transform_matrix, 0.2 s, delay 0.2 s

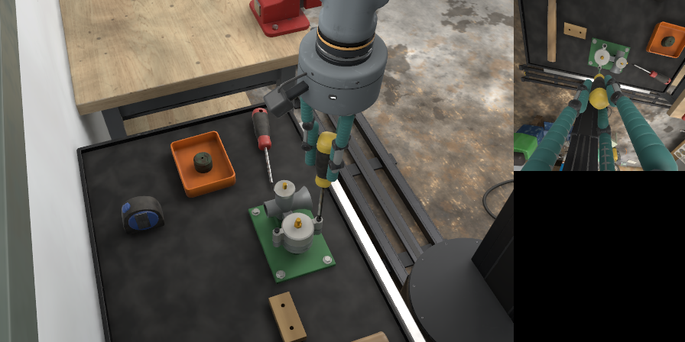R 616 33 1202, 1 -1 -100, 83 -56 1, 31. Base. Camera 849 457 1775, -18 -60 -78, -95 32 -2
matrix: 0.564 0.826 0.007 0.616 0.826 -0.564 -0.006 0.033 -0.001 0.009 -1.000 1.202; gripper: 0.031
base: 0.000 0.000 0.000

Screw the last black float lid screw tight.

matrix: 0.543 0.840 0.010 0.616 0.840 -0.543 -0.005 0.033 0.001 0.011 -1.000 1.208; gripper: 0.000
